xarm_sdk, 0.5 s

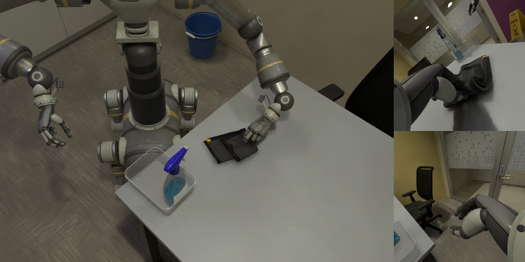R 439 -222 224, 38 61 -70, 88 -47 6, 22, tips 13 22 104, 20 56 105, 5 57 105, -8 34 56, -18 33 50. L 330 393 21, 20 -37 -91, -62 67 -41, 3, tips 13 -28 105, 21 -43 106, 6 -44 106, -9 -36 47, -18 -35 43. Camera 1089 126 1119, -59 6 -80, 7 100 2
right.set_servo_cartesian([439.4, -221.5, 223.9, 174.9, -45.4, 65.2])
right.set_gripper_position(232)
right.move_thumb(12.6, 22.0, 104.3)
right.move_index(19.7, 56.4, 105.4)
right.move_middle(5.2, 56.9, 104.8)
right.move_ring(-8.2, 33.6, 55.7)
right.move_little(-18.0, 32.6, 50.3)
left.set_servo_cartesian([330.2, 393.4, 20.8, -155.7, -5.1, -139.7])
left.set_gripper_position(33)
left.move_thumb(12.9, -27.9, 105.4)
left.move_index(20.8, -43.4, 106.0)
left.move_middle(5.7, -43.8, 105.7)
left.move_ring(-8.9, -36.3, 47.2)
left.move_little(-18.3, -34.7, 43.1)

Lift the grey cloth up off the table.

right.set_servo_cartesian([439.7, -220.8, 223.7, 174.9, -45.4, 65.2])
right.set_gripper_position(234)
right.move_thumb(13.1, 21.9, 104.4)
right.move_index(19.7, 56.6, 105.4)
right.move_middle(5.2, 56.8, 104.9)
right.move_ring(-9.0, 33.6, 55.8)
right.move_little(-18.4, 32.7, 49.9)
left.set_servo_cartesian([340.5, 382.1, 86.2, -156.2, -5.2, -139.6])
left.set_gripper_position(0)
left.move_thumb(18.6, -67.7, 83.0)
left.move_index(14.8, -23.8, 96.0)
left.move_middle(3.5, -25.2, 94.3)
left.move_ring(-9.1, -36.5, 47.1)
left.move_little(-17.8, -33.9, 43.2)
